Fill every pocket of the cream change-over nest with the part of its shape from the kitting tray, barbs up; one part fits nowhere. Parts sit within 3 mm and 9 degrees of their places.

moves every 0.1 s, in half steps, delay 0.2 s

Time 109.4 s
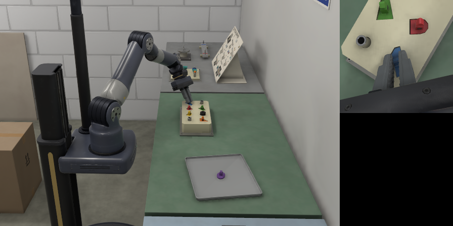C525 R528716741538583459426500432011e469626702

hold
R500498498
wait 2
R500490498
R500476498500500500521
R500454498500502500500
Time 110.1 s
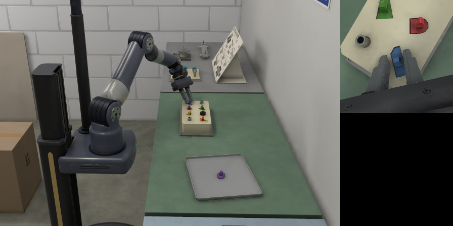C525 R528717741538583459426500432024e469626702

R500434496500504498538
R500416494500506498500
R498402490500510498540
R500396484500514496500
R500396476500516496540
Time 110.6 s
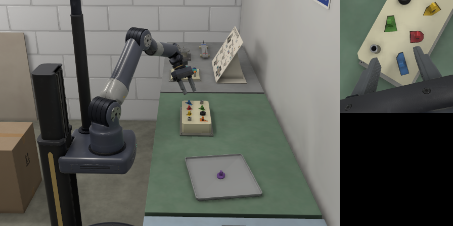C525 R529700741537583458424501435059e467621699

R499396466500516498533
R499400458500518500529
R497412452498518502500
R497424450498516502500
R497446458498514502500
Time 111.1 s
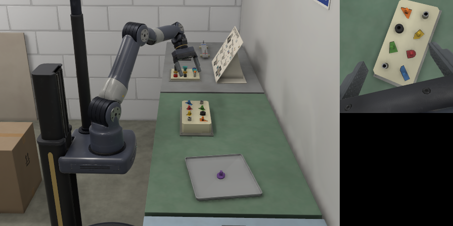C525 R528672732531582453415502448104e464613691

R498468472498510502500
R500486484
hold
hold
hold
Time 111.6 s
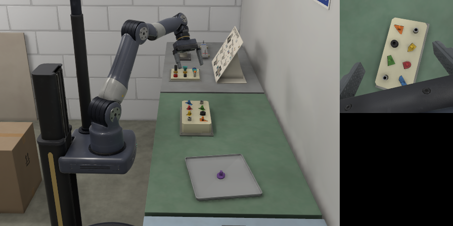C525 R528662724525582449411500455110e464610686

hold
hold
hold
hold
hold
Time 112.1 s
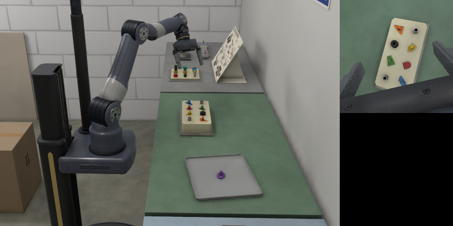C525 R528662724526582449411500455110e464610686

hold
hold
hold
hold
hold
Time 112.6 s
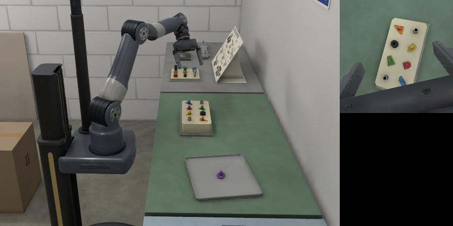C525 R528662724526582449411500455110e464610686

done
